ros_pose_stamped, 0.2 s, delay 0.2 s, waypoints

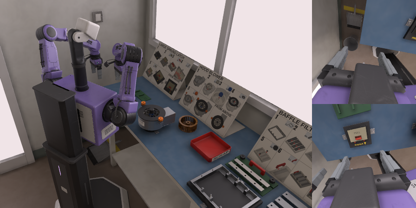R 417 52 168, 0 0 -100, -41 -91 0, 94. L 462 312 123, 0 0 -100, -39 -92 0, 94. Base. Camera -724 -915 983, 71 44 -55, 54 -84 4
right_pose: {position: {x: 0.4174, y: 0.0521, z: 0.1685}, orientation: {x: 0.978, y: -0.209, z: 0.001, w: 0.000}}
right_gripper: {position: 0.0940}
left_pose: {position: {x: 0.4616, y: 0.3117, z: 0.1226}, orientation: {x: -0.980, y: 0.201, z: 0.001, w: 0.001}}
left_gripper: {position: 0.0937}
base: {forward: 0.0000, left: 0.0000, turn_left: 0.000}

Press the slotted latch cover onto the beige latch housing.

finished: true
